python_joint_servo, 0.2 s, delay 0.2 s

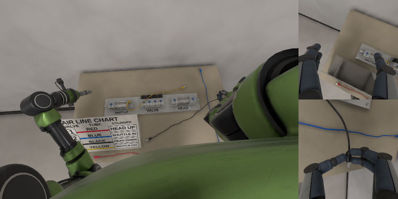R joints 66 18 61 -11 -95 -64, 300 -624 904, 39 14 -91, 92 -11 38, 7, tips 0 -12 129, 12 12 130, -12 12 130. L joints 13 -5 131 39 -101 87, 490 246 1174, 47 13 -87, 9 -99 -10, 126, tips 0 75 145, 12 -74 147, -12 -74 147. Torso joints 840. Base. Head -19 67. Camera 88 -21 1822, 37 -13 -92, -32 -95 0
right.servo_j([1.152, 0.316, 1.062, -0.198, -1.659, -1.121])
right.gripper.move(0.007)
right.move_thumb(0.000, -0.012, 0.129)
right.move_index(0.012, 0.012, 0.130)
right.move_middle(-0.012, 0.012, 0.130)
left.servo_j([0.224, -0.087, 2.286, 0.682, -1.766, 1.523])
left.gripper.move(0.126)
left.move_thumb(0.000, 0.075, 0.145)
left.move_index(0.012, -0.074, 0.147)
left.move_middle(-0.012, -0.074, 0.147)
torso.move(0.840)
base.move(0.000, 0.000, 0.000)
head.move(-0.329, 1.162)

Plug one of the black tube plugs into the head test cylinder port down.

right.servo_j([1.251, 0.243, 1.191, 0.103, -1.813, -1.078])
right.gripper.move(0.000)
right.move_thumb(0.000, -0.007, 0.126)
right.move_index(0.012, 0.007, 0.128)
right.move_middle(-0.012, 0.008, 0.128)
